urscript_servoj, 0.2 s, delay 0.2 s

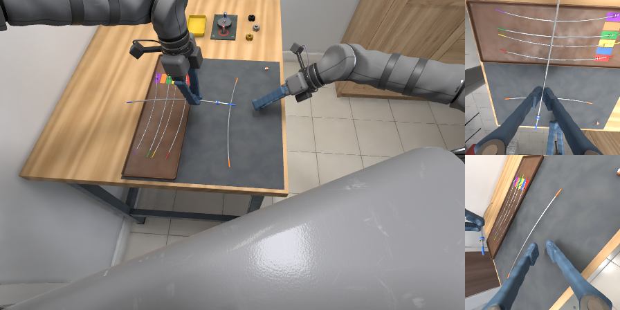R joints 30 72 -53 107 -87 46 -15, 494 -274 41, 33 65 -69, 36 -76 -54, 18. L joints 103 1 -117 79 -87 76 -74, 518 -81 117, -5 -8 -100, 85 -53 0, 2. Camera 80 -23 605, 43 -17 -89, -36 -93 0
servoj([0.5316, 1.2551, -0.9167, 1.8717, -1.5240, 0.7958, -0.2673]) # right
rq_move(218) # right
servoj([1.8030, 0.0208, -2.0438, 1.3801, -1.5191, 1.3194, -1.2996]) # left
rq_move(251) # left

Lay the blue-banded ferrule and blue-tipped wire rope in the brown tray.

servoj([0.6622, 1.2112, -0.9668, 1.8239, -1.7614, 0.9273, 0.0206]) # right
servoj([1.7903, 0.0292, -2.0605, 1.2944, -1.5219, 1.3127, -0.9994]) # left
rq_move(255) # left
